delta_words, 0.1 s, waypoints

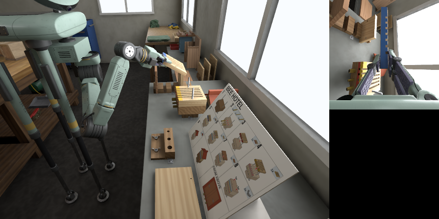R -1 290 864, 68 42 60, 51 -86 2, 17. Base. Camera 568, -1 56 83, 100 2 0

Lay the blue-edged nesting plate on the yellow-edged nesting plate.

R right 21 down 14 near 47 tipaway 1 tipright 12 close 17 B500500500
